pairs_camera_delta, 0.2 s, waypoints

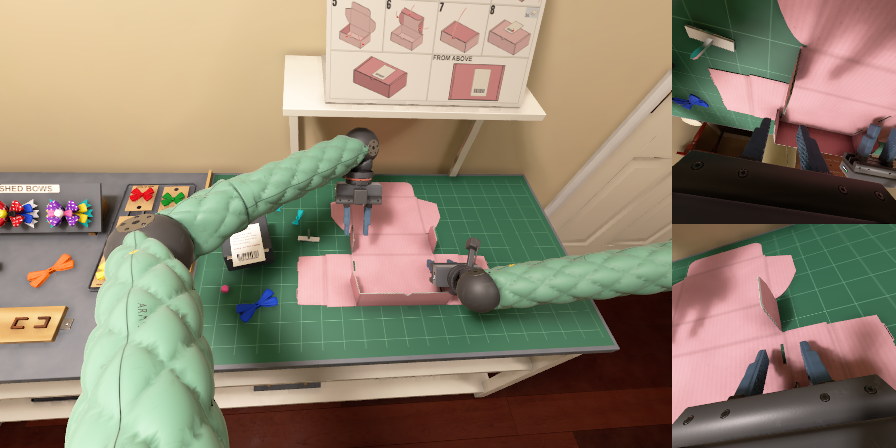R 278 107 901, -8 -14 99, 100 1 8, 44. L 52 16 859, -3 96 29, 100 1 8, 37. Base. Camera 796, 7 -59 -80

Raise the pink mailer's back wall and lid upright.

R: position x=+0 y=+3 z=+4 rotation rx=+0.4 ry=+0.0 rz=+0.0 | L: position x=-2 y=-15 z=+25 rotation rx=-13.3 ry=-0.3 rz=-1.0 | base forward=+0 left=+0 turn_left=+0.0
